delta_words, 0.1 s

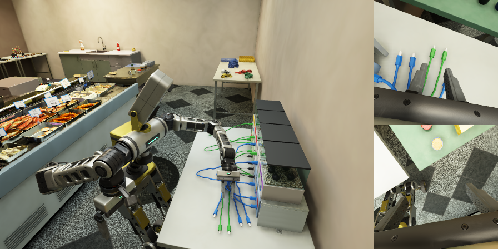R -211 550 456, 0 100 0, -50 0 -87, 110. L 187 787 777, -7 74 -67, -100 -1 10, 32. Base. Camera 911, -1 45 89, 100 2 0

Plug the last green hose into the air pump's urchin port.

R right 0 tipaway 0 L right 4 down 26 near 41 cw 3 B500500500
